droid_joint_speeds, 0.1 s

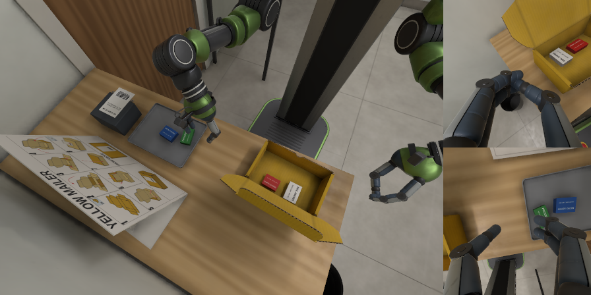R joints 7 10 97 40 -98 89, 569 -210 123, 21 -3 -98, -2 -100 3, 54, tips 0 -36 146, 12 35 147, -12 35 146. L joints 32 -11 110 50 -102 9, 493 279 134, 80 -22 -56, -47 -81 -35, 0, tips 0 -3 141, 12 1 144, -12 1 144. Torso joints 718. Base. Camera 768 25 670, -32 -25 -91, -53 84 -5

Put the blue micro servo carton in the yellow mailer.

[0.44, 0.19, -0.38, 0.04, -0.13, -0.45, 0.57, 0.000, 0.000, 0.000, 0.000, 0.000, 0.000, 0.000, 0.000, 0.000, 0.00, 0.00, 0.00, 0.00, 0.00, 0.00, 1.00, 0.000, 0.000, 0.000, 0.000, 0.000, 0.000, 0.000, 0.000, 0.000, 0.000, 0.000, 0.000, 0.00]
